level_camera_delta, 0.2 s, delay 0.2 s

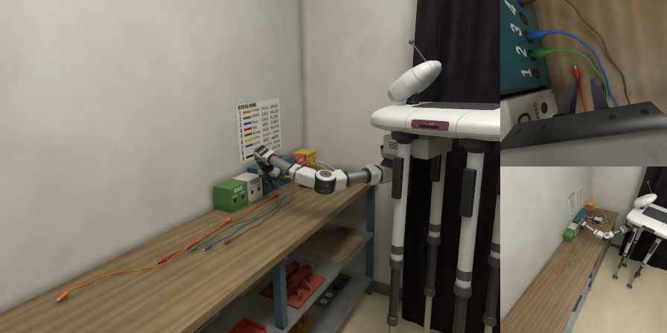R 90 596 1785, 27 90 33, 79 -1 -61, 26. Base. Camera 668, -2 26 97, 100 7 0

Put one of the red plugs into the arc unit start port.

R506531531500495501500 B500500500
